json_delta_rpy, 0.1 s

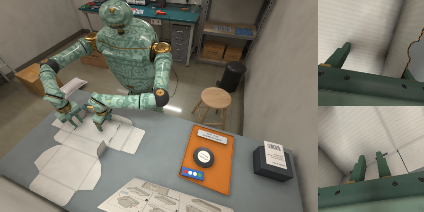R 591 -104 836, -1 11 -99, 95 -32 -4, 25. L 529 33 817, -3 -18 -98, -100 1 3, 86. Base. Camera 886 516 1534, -61 -24 -75, -34 94 -3

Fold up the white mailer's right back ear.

{"right": {"position": {"x": 5.9, "y": -6.9, "z": 1.7}, "rotation": {"roll": -0.4, "pitch": 0.5, "yaw": -6.6}, "grip": 0.45}, "left": {"grip": 0.80}}
